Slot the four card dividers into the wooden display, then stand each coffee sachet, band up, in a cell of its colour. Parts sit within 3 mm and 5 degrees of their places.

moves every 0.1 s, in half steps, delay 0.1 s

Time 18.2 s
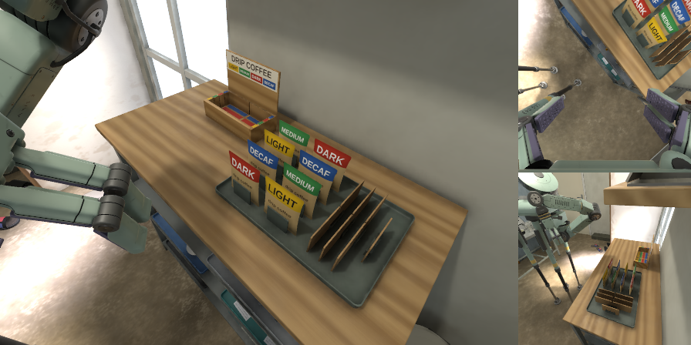C545 R460549277515597518598484509120e433521348

hold
B504497500
B515490500
B529481500
B538475500
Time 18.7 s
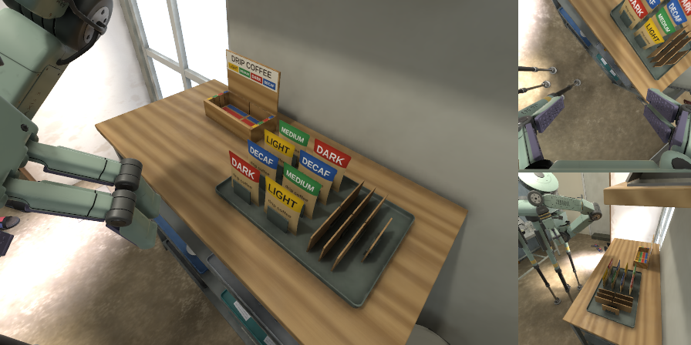C545 R464548278515597519598483509120e435521349

B540473500
B534476499
B522485499
hold
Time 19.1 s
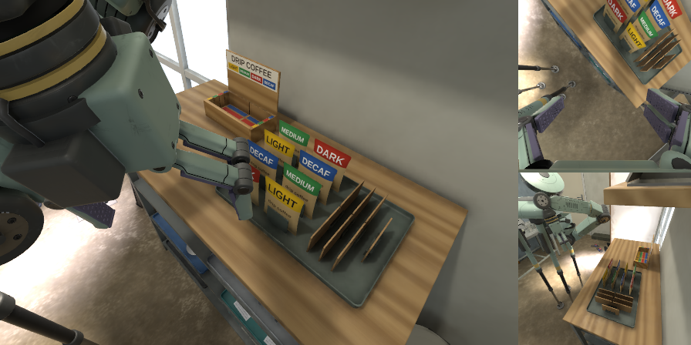C545 R483549285514597518598484509120e453521356

hold
hold
hold
hold
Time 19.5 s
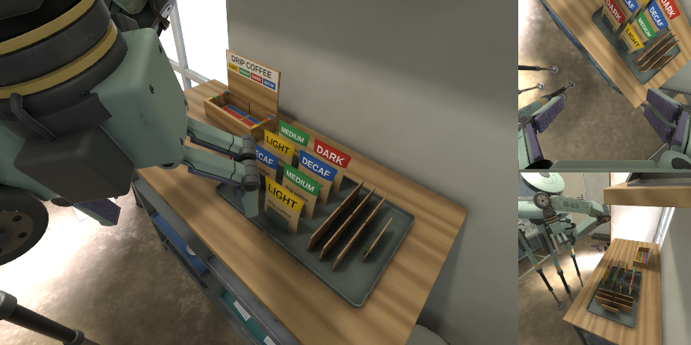C545 R482548285515597518598484509120e455521357

hold
R508510503503504502460
R520522506508510503460
R537538509512516503460e518510495
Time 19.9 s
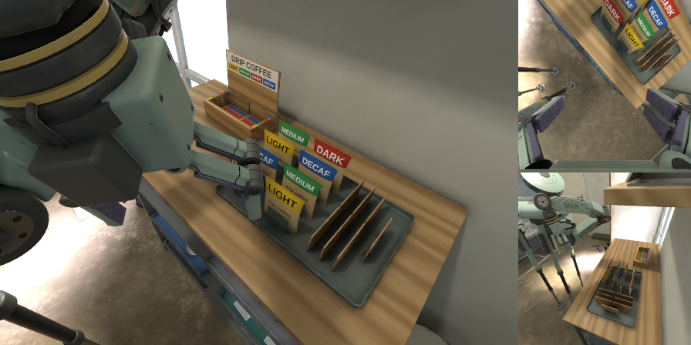C545 R484550286514597520599484507117e456521357

R547548511517520503460e520512494
R552554514518522505460e527518491
R557558515519524503460e530522490
R557558515521526501460
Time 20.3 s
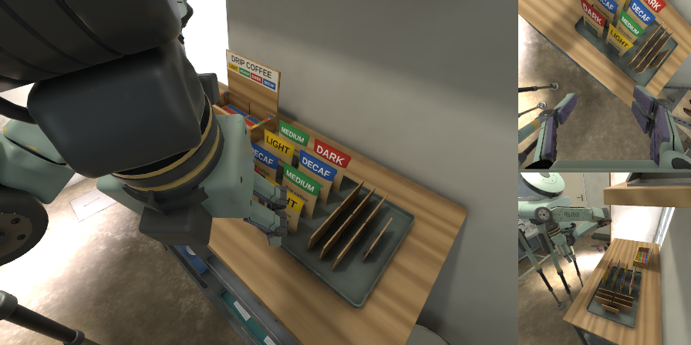C545 R494560289514595529599488490084e461524355

R559560516522528499460
R557558515520528498460
R560560514520528498460
R560560514521528497466
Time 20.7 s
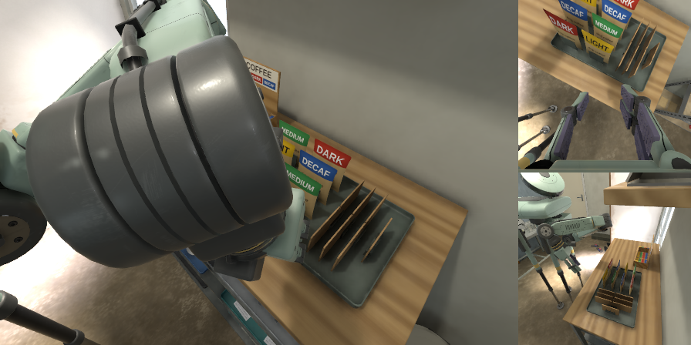C545 R507573292521589540595492469048e467530353

R560560514522528495500e517516492
R560558514520528494500e514512492
R559558516520528494500
R557556515519528493500
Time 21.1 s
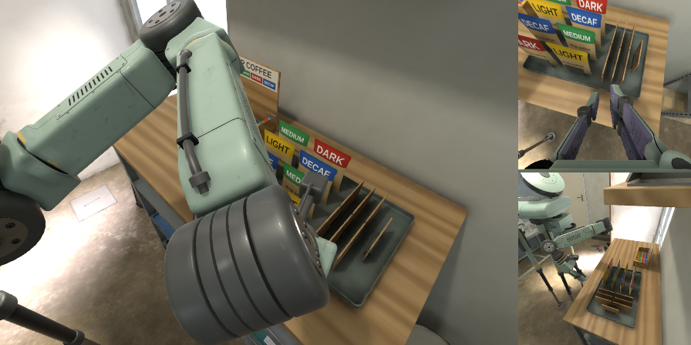C545 R519586295532582548586496450018e471534351

R556556512518526490500
R548546509515524491500
R535536508511520493500
R525526506508514495500
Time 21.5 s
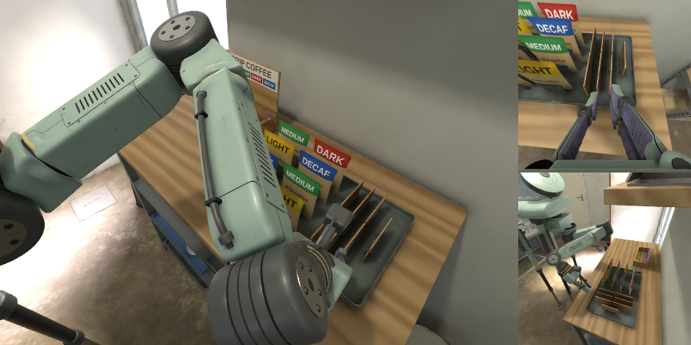C545 R530597298545573551576499435018e474538350

R517516503505508496500
hold
R503502499
hold
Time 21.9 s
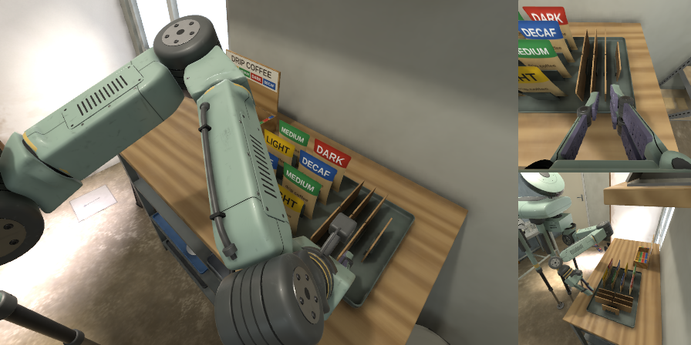C545 R533600298549571551573500431018e475539351

hold
hold
R507508507
R515516514
R520526520
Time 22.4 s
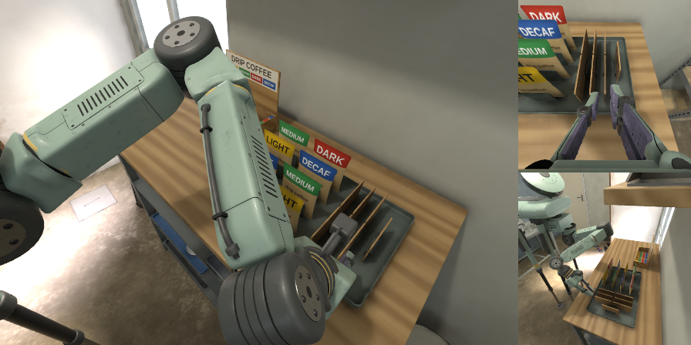C545 R534601299549571551573500431018e475539351

R523530524e497510508
R521530523
R519528522
R514524516
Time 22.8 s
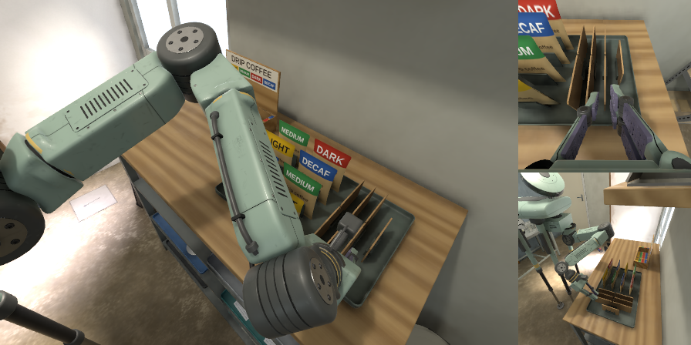C545 R539607304549571551573500431018e475542353

R511514509
R505506503
hold
hold
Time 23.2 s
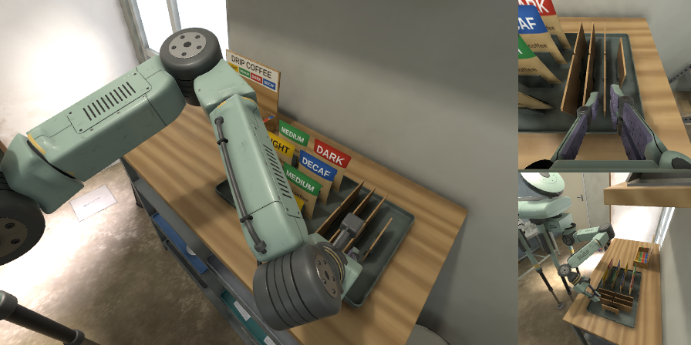C545 R541610306549571551573500431018e475544354

R500500500500500500482
hold
hold
hold
hold
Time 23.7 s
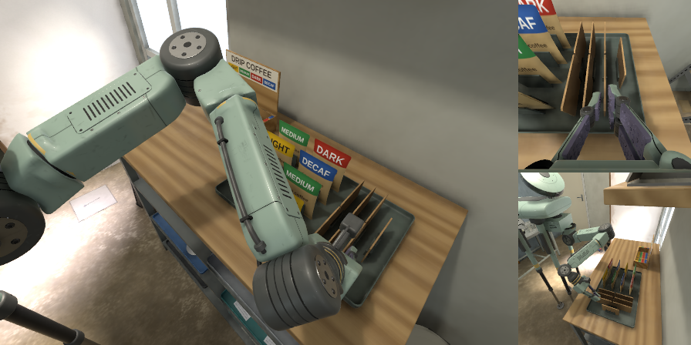C545 R541610306549571551573500431007e475544354

hold
hold
hold
hold
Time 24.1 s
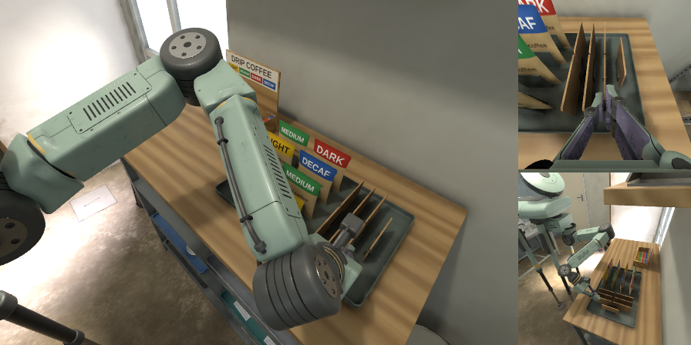C545 R541610306549571551573500431002e475544354

hold
R500480500
R500456500
R500428500
R501410503e477454499
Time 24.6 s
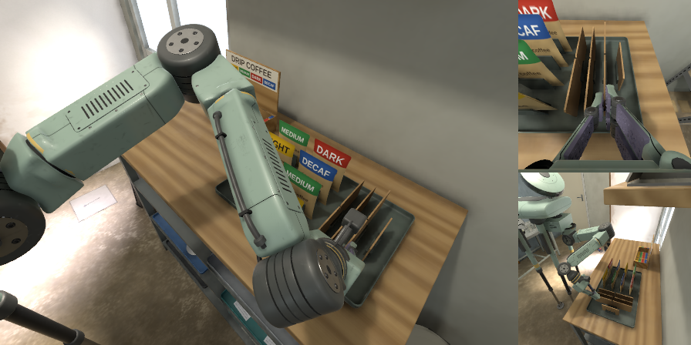C545 R541605306549571551573500431002e474542354

R496398510500496500500e472448499
R490396520500492500500e467450503
R479408544500482500500e460458510
R468428570502474501500e455466519
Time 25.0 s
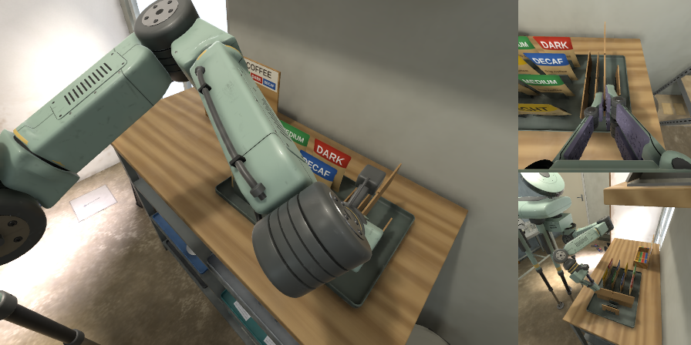C545 R540585308547571552574499433002e468532354

R462454587502468501500e452478527
R457472598500464500500e452486531
R455486602500460500500e452492531
R453492600502460501500
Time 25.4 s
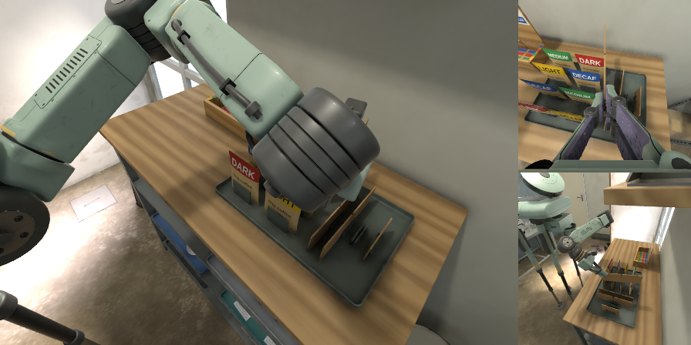C545 R532573325535571561587500451002e457527360

R454498599502462501500
R459500599502462501500
R462502601500460500500e462500523
R466504599500462500500e464500520
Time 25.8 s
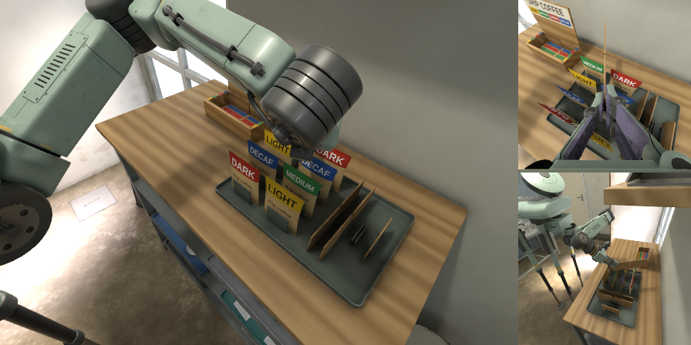C545 R522572346516571569597500478002e447527367

R467506597503462499500e468504517
R470508597503462499500e476510516
R474510597500462500500e481512514
R476510598500462500500e487512513
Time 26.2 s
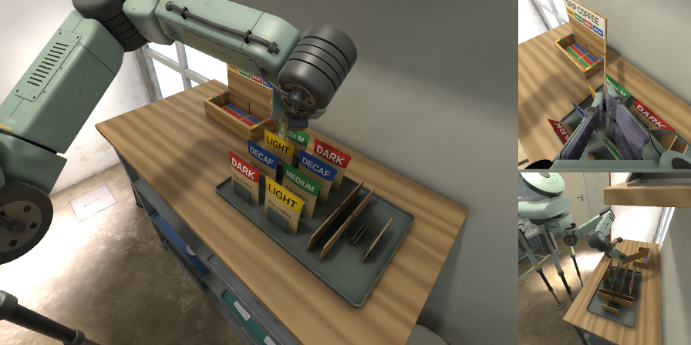C545 R515574367496571571600500506002e440528371

R477512597502464501500e493514512
R478514598502462501500e496516510
R480516599501462498500e503516507
R481514597501462498500e507514504
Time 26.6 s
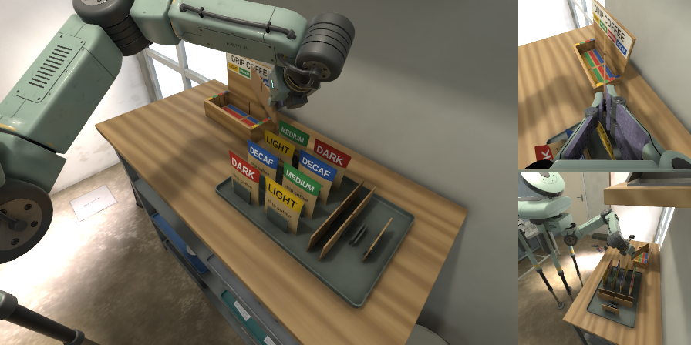C545 R510576388476571566594501534002e438531374

R482514595501464498500e514516504
R484518592502464501500e523520501
R487528584502468501500
R493540571503476499500
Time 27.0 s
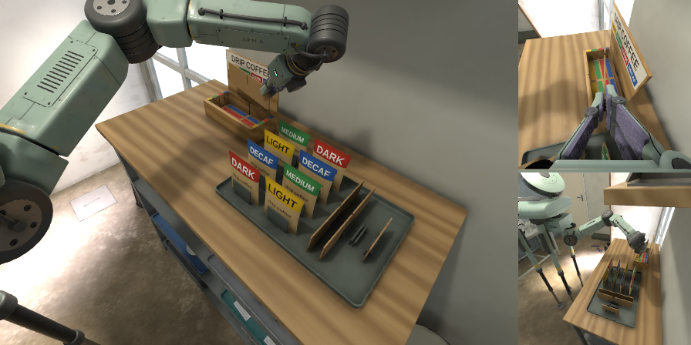C545 R506579407460571558583500556002e441535374

R500550549501486498500
R504554531501492498500
R506544516
R506530506
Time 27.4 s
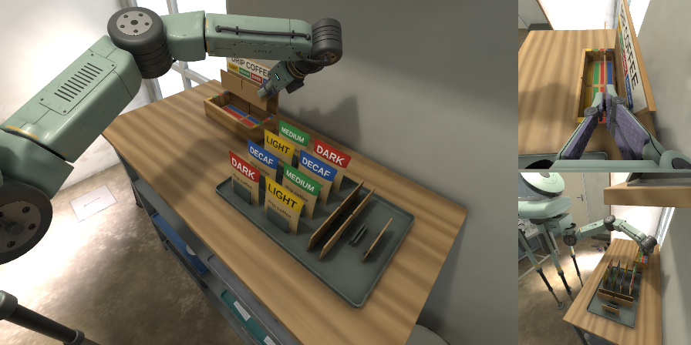C545 R505589421451571550571500570002e446543376

R504514500500500500500
hold
hold
hold
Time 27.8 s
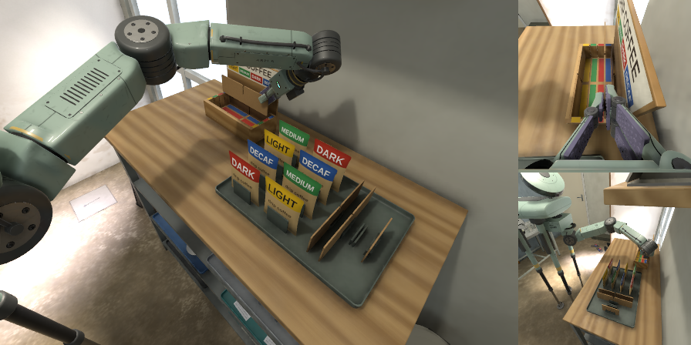C545 R506593422450571550571500570002e447546376

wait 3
R503504499
R506510499
R503510499
R501506498
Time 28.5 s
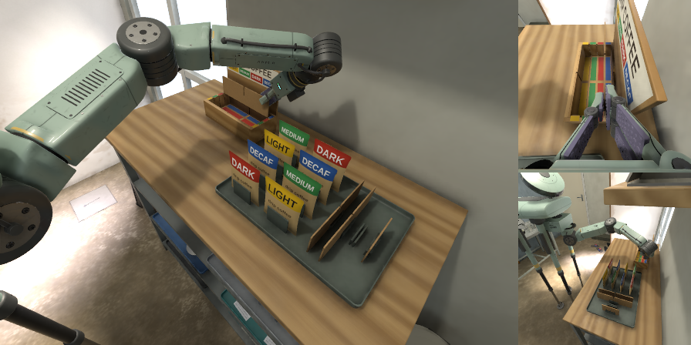C545 R506595421450571550571500570002e448546376

R497504498
R498504496
R501504498498498499500
R503504499
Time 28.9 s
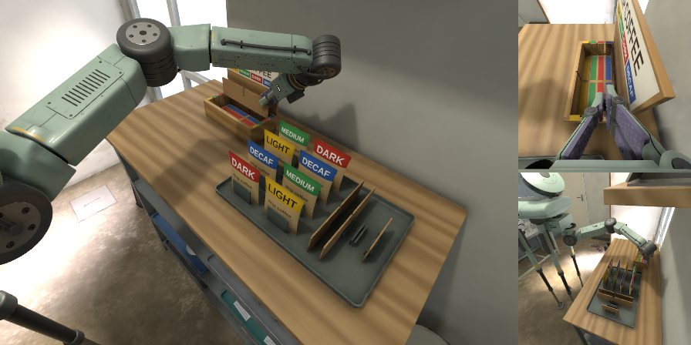C545 R506595421451571551571499570002e447547376

R501504503e502496497
R498502503
hold
R501500498
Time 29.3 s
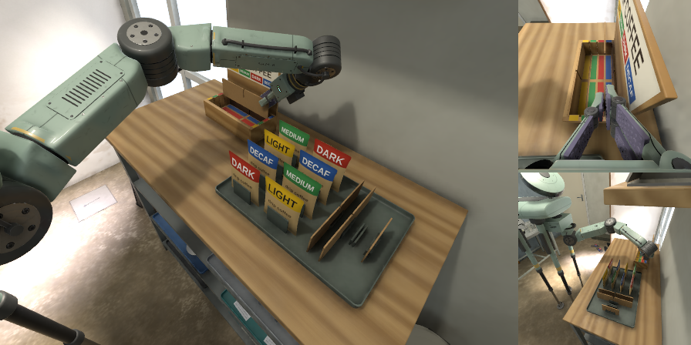C545 R506596421450571550571500571002e448546376

hold
hold
hold
R500510500
R500520500e501498498
